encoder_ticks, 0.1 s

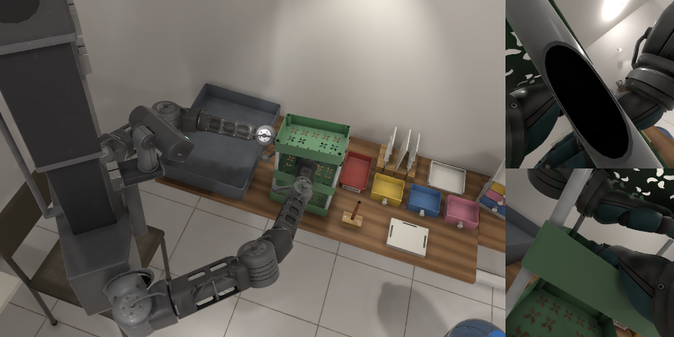R joints 96 3 -122 58 40 1 74, 722 140 112, 34 40 -86, 57 64 52, 29, tips 56 104 74, 26 143 97, 4 153 102, -18 145 97. L joints 72 38 -75 77 -58 7 134, 754 86 201, 56 -51 -65, -49 43 -76, 29, tips 55 -104 74, 26 -141 100, 5 -155 100, -18 -148 93. Torso joints 211. Base. Camera 61 -747 1500, 28 55 -79, 92 -38 6
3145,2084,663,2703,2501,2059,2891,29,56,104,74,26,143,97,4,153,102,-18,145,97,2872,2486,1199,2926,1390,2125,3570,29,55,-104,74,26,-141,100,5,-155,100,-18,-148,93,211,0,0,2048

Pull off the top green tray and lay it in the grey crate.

3102,2085,687,2695,2483,2057,2870,14,55,104,74,26,129,110,5,152,104,-17,137,105,2863,2489,1221,2940,1389,2117,3559,35,55,-104,75,27,-144,97,4,-166,81,-19,-148,93,210,0,0,2048
